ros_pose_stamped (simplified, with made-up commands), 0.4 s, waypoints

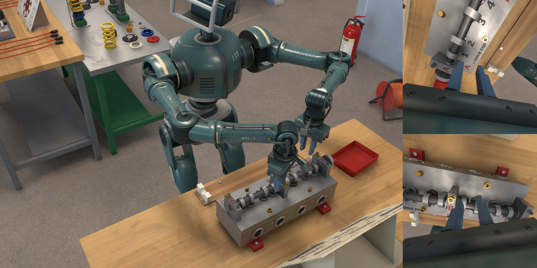R 557 -48 200, 0 0 -100, 41 -91 0, 25. L 476 137 201, -1 -1 -100, -97 -25 1, 25. Base. Camera 1218 -696 1162, -67 37 -64, 50 87 -2
right_pose: {position: {x: 0.5575, y: -0.0479, z: 0.1999}, orientation: {x: -0.978, y: -0.208, z: 0.000, w: 0.001}}
right_gripper: {position: 0.0250}
left_pose: {position: {x: 0.4759, y: 0.1368, z: 0.2007}, orientation: {x: 0.791, y: -0.612, z: 0.000, w: 0.004}}
left_gripper: {position: 0.0250}
base: {forward: 0.0000, left: 0.0000, turn_left: 0.000}

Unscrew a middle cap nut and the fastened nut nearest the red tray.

right_pose: {position: {x: 0.5506, y: -0.0301, z: 0.1995}, orientation: {x: -0.989, y: 0.150, z: 0.001, w: 0.004}}
left_pose: {position: {x: 0.4812, y: 0.1568, z: 0.2001}, orientation: {x: 0.459, y: -0.888, z: 0.000, w: 0.002}}
base: {forward: 0.0000, left: -0.0001, turn_left: 0.000}
